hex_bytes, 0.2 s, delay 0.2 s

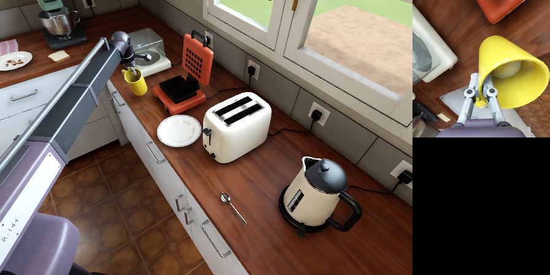R -356 662 1021, 0 95 31, 0 31 -95, 4. Camera 815, -1 75 66, 100 1 0

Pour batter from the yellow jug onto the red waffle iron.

8627737CA91579C735FF2
